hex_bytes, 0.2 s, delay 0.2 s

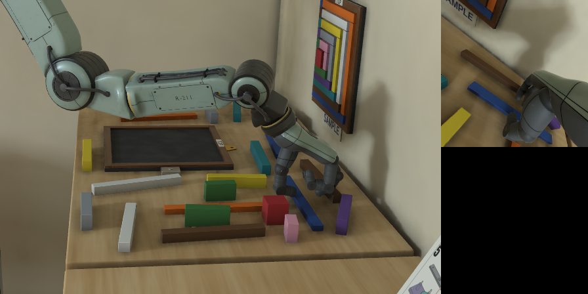R 189 540 1273, 0 100 0, 99 0 16, 21, tips 23 28 129, 23 84 130, 8 52 90, -14 48 80. Base. Camera 542, 1 33 94, 100 -5 0

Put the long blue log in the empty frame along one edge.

7F47FB847800800800CAD800800800800800800800800800800800800800800800
